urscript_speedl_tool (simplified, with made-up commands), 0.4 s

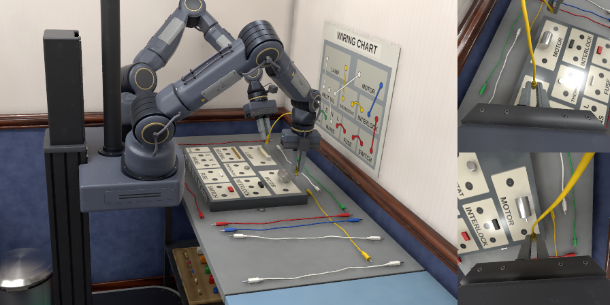R 246 642 1512, -1 100 4, 99 0 14, 10. L 164 621 1726, 25 87 -42, -86 0 -51, 11. Base. Camera 750, 2 37 93, 100 -6 0

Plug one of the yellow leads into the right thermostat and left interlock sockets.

right: speedl(in_tool([-0.004, 0.000, 0.001, 0.00, 0.01, 0.00]), a=5)
right: rq_move(255)
left: speedl(in_tool([0.003, 0.001, 0.002, 0.00, 0.00, 0.00]), a=5)
left: rq_move(255)
set_base([-0.049, -0.031, 0.009])
